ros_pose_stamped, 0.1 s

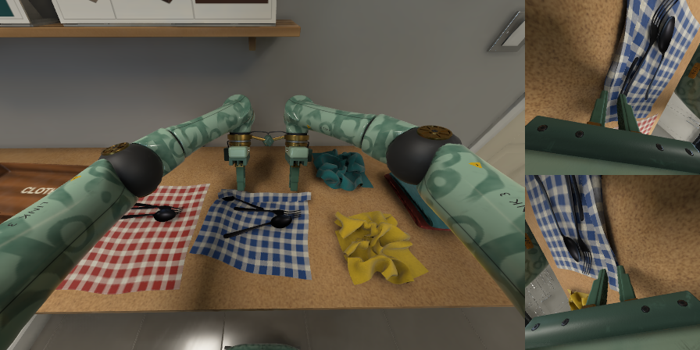R 546 -94 857, -51 2 -86, 86 0 -51, 17. L 545 65 860, -51 0 -86, -86 1 51, 17. Base. Head 0 46. Camera 195 0 1264, 70 0 -72, 0 -100 0
right_pose: {position: {x: 0.5462, y: -0.0938, z: 0.8574}, orientation: {x: -0.686, y: -0.679, z: 0.180, w: 0.193}}
right_gripper: {position: 0.0172}
left_pose: {position: {x: 0.5453, y: 0.0647, z: 0.8596}, orientation: {x: 0.680, y: -0.685, z: -0.186, w: 0.186}}
left_gripper: {position: 0.0174}
base: {forward: 0.0000, left: 0.0000, turn_left: 0.000}
head: {pan: 0.001, tilt: 0.799}

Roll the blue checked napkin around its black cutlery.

right_pose: {position: {x: 0.5537, y: -0.0942, z: 0.8691}, orientation: {x: -0.693, y: -0.683, z: 0.157, w: 0.171}}
right_gripper: {position: 0.0202}
left_pose: {position: {x: 0.5536, y: 0.0647, z: 0.8713}, orientation: {x: 0.685, y: -0.690, z: -0.165, w: 0.164}}
left_gripper: {position: 0.0204}
base: {forward: -0.0001, left: 0.0000, turn_left: 0.000}
